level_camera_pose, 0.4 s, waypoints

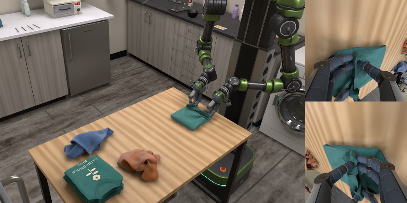R 292 990 1461, -33 81 -48, 62 57 54, 8, tips 0 -14 143, 12 11 145, -12 11 145. L 378 990 1373, -48 81 -33, -55 -57 -61, 8, tips 0 11 143, 12 -16 144, -12 -12 146. Base. Camera 1851, 3 56 83, 100 -5 0
R573748615467581452562557554008t500500500i500500500m500500500 L594748593452581467445443439008t500500500i500500500m500500500 B500500500

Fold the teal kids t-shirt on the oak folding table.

R573747615467582453562557554037t500486503i500515501m500515501 L594748593453582467445444438036t500517502i500489502m500486501
